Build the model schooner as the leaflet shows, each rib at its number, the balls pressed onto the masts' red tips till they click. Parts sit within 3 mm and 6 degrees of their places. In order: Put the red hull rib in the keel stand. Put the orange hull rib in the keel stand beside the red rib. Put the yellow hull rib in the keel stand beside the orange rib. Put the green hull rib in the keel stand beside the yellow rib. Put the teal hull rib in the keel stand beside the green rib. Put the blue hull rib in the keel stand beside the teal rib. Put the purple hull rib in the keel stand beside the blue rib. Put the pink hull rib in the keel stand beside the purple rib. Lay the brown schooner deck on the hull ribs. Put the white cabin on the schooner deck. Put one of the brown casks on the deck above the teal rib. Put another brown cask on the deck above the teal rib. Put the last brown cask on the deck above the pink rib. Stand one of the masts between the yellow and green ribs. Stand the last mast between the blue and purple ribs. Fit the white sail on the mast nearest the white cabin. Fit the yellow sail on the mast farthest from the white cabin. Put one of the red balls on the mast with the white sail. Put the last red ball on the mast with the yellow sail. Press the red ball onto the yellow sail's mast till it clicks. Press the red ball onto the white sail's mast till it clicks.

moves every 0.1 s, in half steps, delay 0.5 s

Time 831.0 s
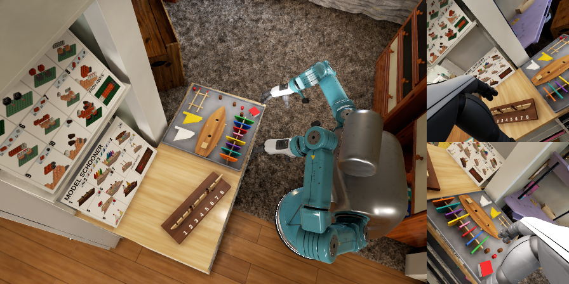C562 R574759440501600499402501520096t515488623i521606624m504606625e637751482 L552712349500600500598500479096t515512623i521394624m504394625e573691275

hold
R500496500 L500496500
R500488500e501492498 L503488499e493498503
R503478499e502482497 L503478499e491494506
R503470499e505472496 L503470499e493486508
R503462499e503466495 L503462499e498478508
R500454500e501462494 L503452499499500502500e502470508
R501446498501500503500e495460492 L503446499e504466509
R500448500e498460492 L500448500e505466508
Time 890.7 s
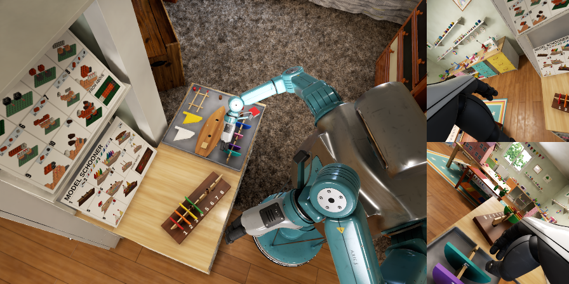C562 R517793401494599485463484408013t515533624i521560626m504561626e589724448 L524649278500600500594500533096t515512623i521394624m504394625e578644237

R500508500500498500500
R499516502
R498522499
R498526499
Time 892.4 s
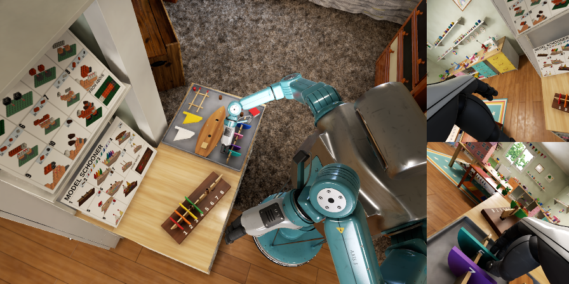C562 R517803402495599486464485408013t515533624i521560626m504561626e588730443 L524649278500600500594500533096t515512623i521394624m504394625e578644237

Rt502512496i499493497m500497498
Rt502515495i499492497m500496498
Ri499492497
Ri499491496m501495498
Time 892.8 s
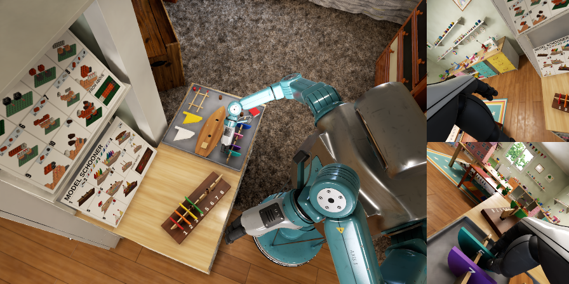C562 R517803402495599486464485408004t515537625i521555626m504555626e588730443 L524649278500600500594500533096t515512623i521394624m504394625e578644237

hold
hold
Ri500491497m500495498
hold
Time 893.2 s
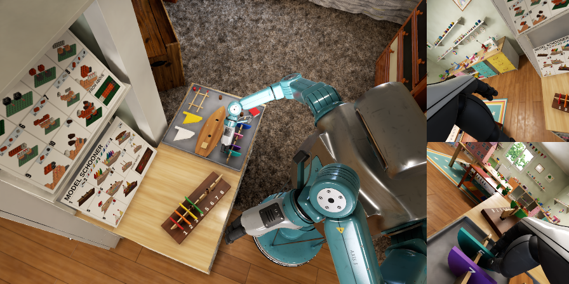C562 R517803402495599486464485408002t515538624i521554625m504555625e588730443 L524649278500600500594500533096t515512623i521394624m504394625e578644237

R500496500
R500480500
R502460501
R502450501
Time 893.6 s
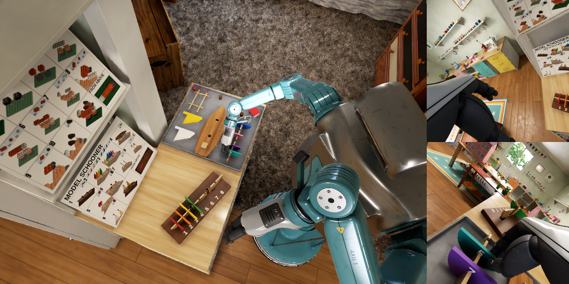C562 R517803402495599486464485408001t515538624i520554625m505555625e588730443 L524649278500600500594500533096t515512623i521394624m504394625e578644237

R500446500
R497432493500502500500
R492420486500506500500
R481416470500508500500
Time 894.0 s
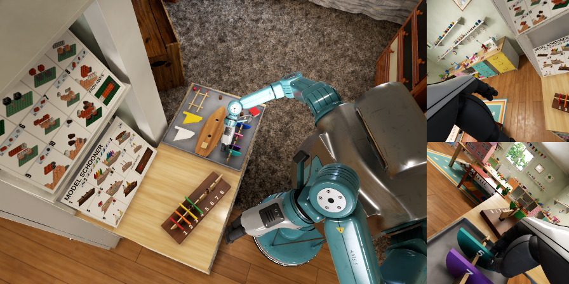C562 R517802402495599486464485408001t515538624i521554625m504554625e589729444 L524649278500600500594500533096t515512623i521394624m504394625e578644237

R471420452500510500500
R461436434500512500500e449468511
R453454420498514499500e432480501
R448470412498514499500e425500485
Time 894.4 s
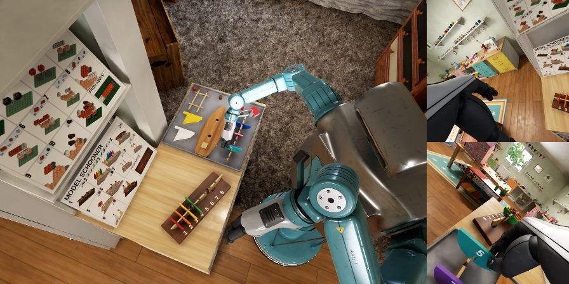C562 R517787401495599486463485408001t515538624i521554625m504554625e590723449 L524649278500600500594500533096t515512623i521394624m504394625e578644237

R446482411499514502500e430530465
R446490408499512502500
R444498407499512502500
R442502406499514502500
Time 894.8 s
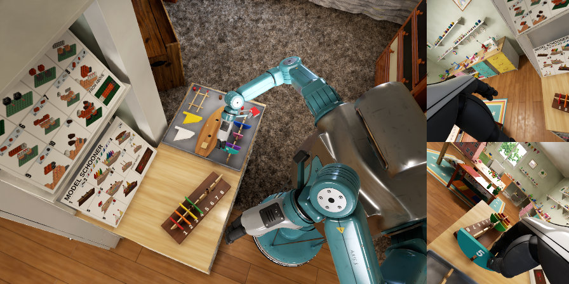C562 R512773392494599487457486411001t515538624i521554625m504554625e584715453 L524649278500600500594500533096t515512623i521394624m504394625e578644237

R444506407500514500500
R447512407500512500500
R449520411499512502500
R453538420499512502500
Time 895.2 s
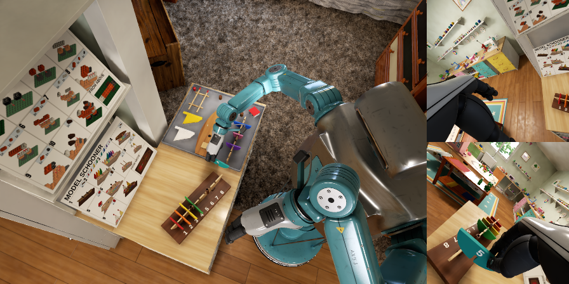C562 R499769371493599487448486416001t515538624i521554625m504554625e570720446 L524649278500600500594500533096t515512623i521394624m504394625e578644237

R460552431499510502500
R474556454499508502500
R487550478
R496532495
